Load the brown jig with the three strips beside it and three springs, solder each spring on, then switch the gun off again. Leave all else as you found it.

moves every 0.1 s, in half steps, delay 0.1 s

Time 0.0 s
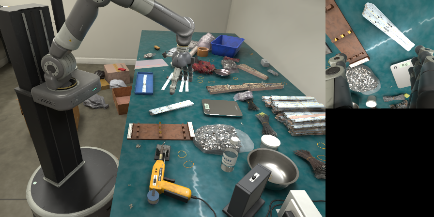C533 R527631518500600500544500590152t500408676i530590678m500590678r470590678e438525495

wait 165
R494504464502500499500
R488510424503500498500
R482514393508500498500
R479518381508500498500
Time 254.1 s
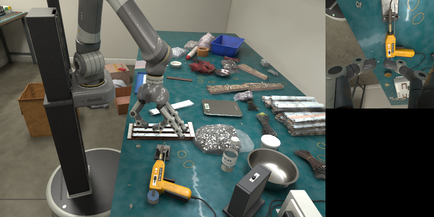C533 R493631420494598480596500472014t500481657i530625657m500518660r470625657e435511491

hold
hold
hold
hold
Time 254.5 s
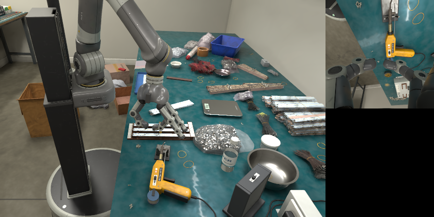C533 R493631420494598480596500472014t500481657i530625657m500518660r470625657e435511491

hold
hold
hold
hold
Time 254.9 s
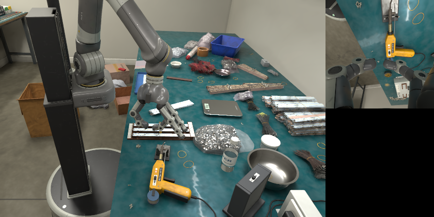C533 R493631420494598480596500472014t500481657i530625657m500518660r470625657e435511491

hold
hold
hold
hold
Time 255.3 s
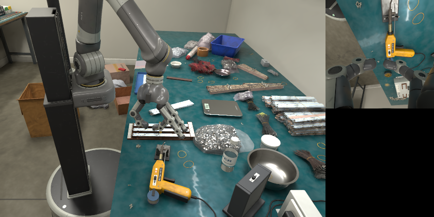C533 R493631420494598480596500472014t500481657i530625657m500518660r470625657e435511491

hold
hold
hold
hold
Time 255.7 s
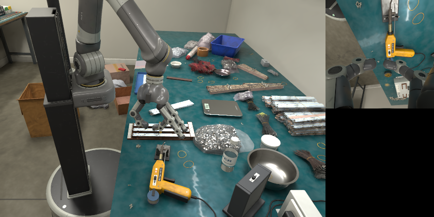C533 R493631420494598480596500472014t500481657i530625657m500518660r470625657e435511491

hold
hold
hold
hold
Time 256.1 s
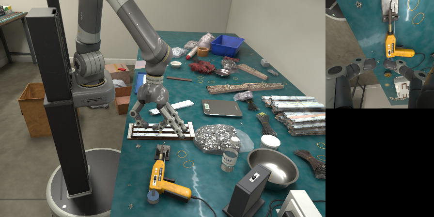C533 R493631420494598480596500472014t500481657i530625657m500518660r470625657e435511491

hold
hold
hold
hold
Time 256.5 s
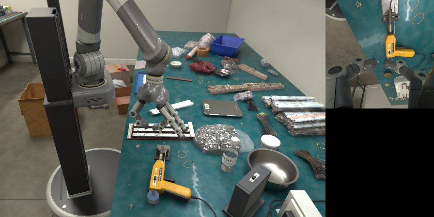C533 R493631420494598480596500472014t500481657i530625657m500518660r470625657e435511491

hold
hold
hold
hold
